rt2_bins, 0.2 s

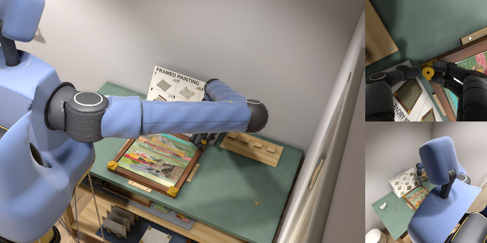R 709 -422 44, 0 0 -100, -88 47 0, 25, tips 0 -24 158, 15 23 160, -15 23 160. Base. Camera -650 -860 1571, 66 27 -70, 43 -90 5

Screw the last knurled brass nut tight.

0 128 129 128 128 128 204 214 128 128 128 128 128 128 128 128 128 128 128 128
